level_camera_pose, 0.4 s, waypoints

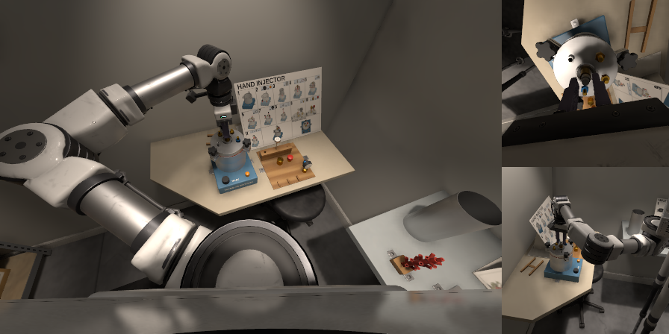R -88 412 443, 1 100 0, -20 0 98, 24. Base. Head -1 55. Camera 624, 0 82 57, 100 0 0
R478603361501600500480500598024 B500500500 E500500

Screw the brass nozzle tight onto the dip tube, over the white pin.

R478602361501600500480500598038
